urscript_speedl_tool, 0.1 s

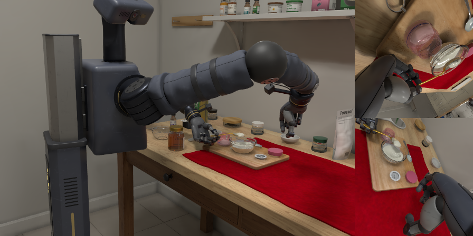R 371 323 1125, 0 100 0, 5 0 100, 34, tips 16 13 110, 15 81 110, 6 44 74, -10 40 66, -22 39 60. L 162 390 1326, 47 -7 -88, -12 -99 2, 0, tips 16 -38 124, 23 -49 123, 5 -49 122, -10 -40 66, -21 -39 60. Base. Camera 1230, 0 23 97, 100 -2 0

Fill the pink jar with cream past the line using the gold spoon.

speedl(in_tool([0.000, 0.000, 0.000, 0.00, 0.00, 0.00]), a=5) # right
rq_move(166) # right
set_thumb([0.000, 0.000, 0.000]) # right
set_index([0.000, 0.000, 0.000]) # right
set_middle([0.000, 0.000, 0.000]) # right
set_ring([0.000, 0.000, 0.000]) # right
set_little([0.000, 0.000, 0.000]) # right
speedl(in_tool([-0.037, 0.031, -0.181, 0.23, -0.37, -0.13]), a=5) # left
rq_move(254) # left
set_thumb([0.000, 0.000, 0.000]) # left
set_index([0.000, 0.000, 0.000]) # left
set_middle([0.000, 0.000, 0.000]) # left
set_ring([0.000, 0.000, 0.000]) # left
set_little([0.000, 0.000, 0.000]) # left
set_base([0.000, 0.000, 0.00])
